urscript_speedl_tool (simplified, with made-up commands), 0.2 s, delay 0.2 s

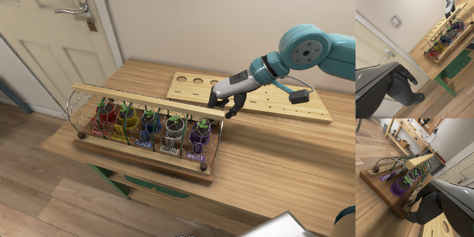R 123 323 288, -1 100 0, -98 -1 18, 15, tips 15 25 125, 15 68 126, 7 43 74. L -468 163 92, 0 100 0, -34 0 -94, 15, tips 15 -25 124, 15 -68 125, 6 -43 74. Base. Head -20 50. Camera 401, 0 77 64, 100 0 0

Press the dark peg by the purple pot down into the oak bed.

right: speedl(in_tool([-0.002, 0.000, 0.037, 0.00, 0.00, 0.00]), a=5)
right: rq_move(212)
right: set_thumb([0.000, 0.000, 0.000])
right: set_index([0.000, 0.000, 0.000])
right: set_middle([0.000, 0.000, 0.000])
left: speedl(in_tool([0.000, 0.000, 0.000, 0.00, 0.00, 0.00]), a=5)
left: rq_move(214)
left: set_thumb([0.000, 0.000, 0.000])
left: set_index([0.000, 0.000, 0.000])
left: set_middle([0.000, 0.000, 0.000])
set_base([0.000, 0.000, 0.00])
set_head([0.00, 0.00])
